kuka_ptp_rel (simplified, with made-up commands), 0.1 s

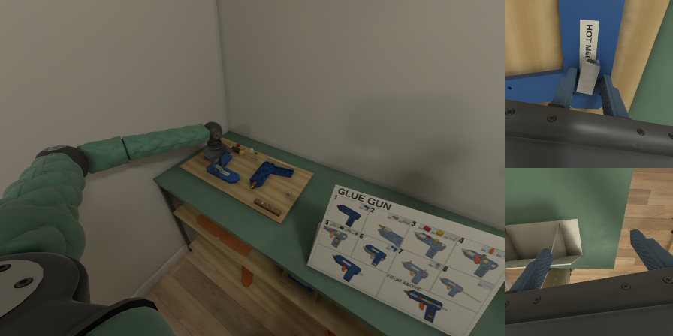R joints 101 81 -89 110 -84 100 -150, 645 -560 1168, 0 0 -100, 0 -100 0, 110. L joints 63 60 -74 95 76 -83 -81, 782 452 849, 0 0 -100, -91 41 0, 34. Torso joints 710. Base. Head 20 40. Camera 142 28 1479, 71 26 -65, 34 -94 0

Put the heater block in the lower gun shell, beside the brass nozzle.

L: PTP_REL {A1 -0.16, A2 0.14, A3 0.14, A4 0.02, A5 0.28, A6 0.33, A7 -0.18}
L: GRIP(15.0)
